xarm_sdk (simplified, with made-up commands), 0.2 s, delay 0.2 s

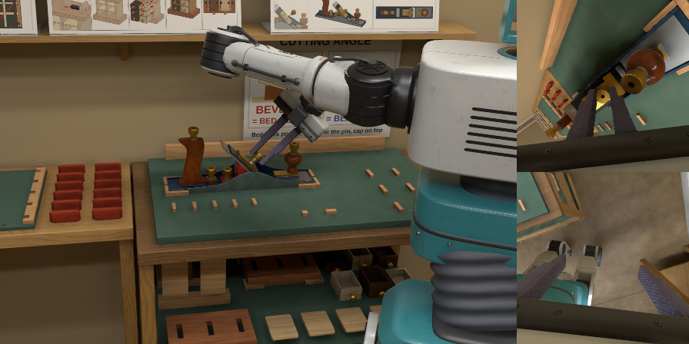R 269 -200 302, 0 0 -100, 0 -100 0, 128. L 342 499 94, -11 63 -77, -17 -77 -61, 23. Base. Camera -977 162 682, 88 23 -42, 27 -96 4
right.set_servo_cartesian([269.4, -200.2, 301.8, -180.0, 0.0, 0.0])
right.set_gripper_position(850)
left.set_servo_cartesian([341.8, 499.2, 93.9, -141.3, 11.2, -3.8])
left.set_gripper_position(153)
base.move(0.0, 0.0, 0.0)

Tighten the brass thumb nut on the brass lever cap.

right.set_servo_cartesian([269.4, -200.0, 301.8, -180.0, 0.0, 0.0])
left.set_servo_cartesian([341.7, 499.9, 93.8, -140.9, 11.6, -2.2])
left.set_gripper_position(252)
base.move(0.1, 0.1, 0.0)
